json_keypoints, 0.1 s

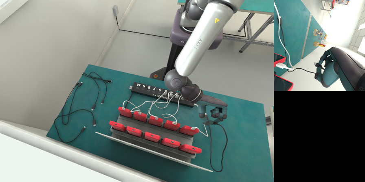R 617 144 254, 73 47 -49, -55 84 -1, 2, tips 17 34 106, 18 57 109, 7 45 63, -10 43 56, -22 42 51. Base. Camera 793 -87 754, -42 -18 -89, -29 96 -6
{"arm": {"points": [529.0, 87.2, 312.7, 623.1, 135.0, 254.5, 611.1, 153.3, 254.3], "thumb": [17.0, 34.2, 106.5], "index": [18.3, 57.0, 108.8], "middle": [6.7, 45.2, 63.1], "ring": [-10.1, 43.4, 55.6], "little": [-22.0, 42.0, 50.8]}, "base": [0.0, 0.0, 0.000]}

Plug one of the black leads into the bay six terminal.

{"arm": {"points": [546.6, 85.3, 312.2, 654.9, 119.7, 272.2, 647.1, 138.1, 271.9], "thumb": [20.0, 54.1, 94.1], "index": [22.8, 38.0, 95.5], "middle": [6.7, 45.2, 63.2], "ring": [-10.2, 43.6, 55.4], "little": [-21.6, 42.0, 50.8]}, "base": [0.0, -0.2, 0.000]}
